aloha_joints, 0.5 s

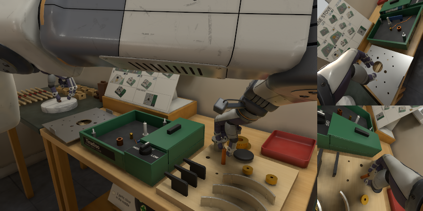R joints 48 87 -71 98 116 -39 -52, 457 -442 850, 0 0 -100, 72 70 0, 13, tips 15 27 125, 15 66 125, 6 43 74, -10 40 66, -22 39 60. L joints 95 64 -108 119 81 -40 6, 485 185 932, 0 0 -100, -63 78 0, 24, tips 15 -27 124, 24 -66 125, 7 -67 125, -10 -40 66, -21 -39 59. Torso joints 692. Base. Camera -119 -509 1186, 85 40 -34, 41 -91 -3
[1.651, 1.114, -1.880, 2.074, 1.420, -0.698, 0.108, 0.25, 0.015, -0.027, 0.124, 0.024, -0.066, 0.125, 0.007, -0.067, 0.125, -0.010, -0.040, 0.066, -0.021, -0.039, 0.059, 0.836, 1.520, -1.248, 1.705, 2.020, -0.683, -0.913, 0.13, 0.015, 0.027, 0.125, 0.015, 0.066, 0.125, 0.006, 0.043, 0.074, -0.010, 0.040, 0.066, -0.022, 0.039, 0.060, 0.692, 0.000, 0.000, 0.000]

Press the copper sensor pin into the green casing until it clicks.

[1.650, 1.114, -1.880, 2.075, 1.420, -0.698, 0.108, 0.25, 0.015, -0.027, 0.125, 0.024, -0.066, 0.126, 0.007, -0.067, 0.125, -0.010, -0.040, 0.066, -0.021, -0.039, 0.059, 0.828, 1.514, -1.252, 1.698, 2.022, -0.670, -0.923, 0.05, 0.015, 0.033, 0.125, 0.015, 0.061, 0.125, 0.006, 0.044, 0.074, -0.010, 0.040, 0.065, -0.021, 0.039, 0.060, 0.692, 0.000, 0.000, 0.000]
